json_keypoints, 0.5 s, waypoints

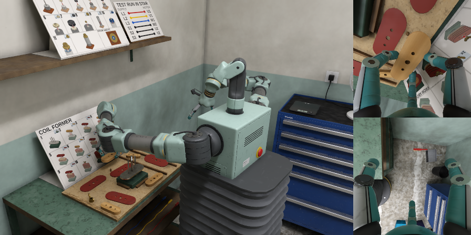R 431 -357 205, 39 -14 -91, -28 -96 2, 142, tips 0 -82 147, 71 41 147, -71 41 147. L 629 150 86, 1 0 -100, 37 93 0, 58, tips 0 36 146, 35 -20 147, -31 -17 146. Camera -520 998 878, 59 -71 -39, -76 -65 1
{"right": {"points": [383.9, -340.2, 314.3, 453.4, -278.8, 203.1, 407.9, -434.3, 206.9], "thumb": [0.0, -81.9, 146.6], "index": [70.8, 40.8, 146.7], "middle": [-70.8, 40.8, 146.7]}, "left": {"points": [628.6, 150.3, 206.5, 643.7, 186.3, 86.4, 614.8, 113.6, 86.5], "thumb": [0.0, 35.7, 146.0], "index": [35.3, -19.9, 146.8], "middle": [-30.9, -16.8, 146.0]}}

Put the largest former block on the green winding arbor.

{"right": {"points": [383.6, -340.1, 314.5, 453.2, -278.7, 203.2, 407.6, -434.2, 207.1], "thumb": [0.0, -81.8, 146.7], "index": [70.7, 40.8, 146.8], "middle": [-70.7, 40.8, 146.8]}, "left": {"points": [522.8, 160.9, 289.4, 533.9, 190.5, 169.3, 510.2, 130.7, 169.5], "thumb": [0.0, 34.1, 146.0], "index": [27.9, -15.4, 144.9], "middle": [-28.8, -19.9, 146.0]}}
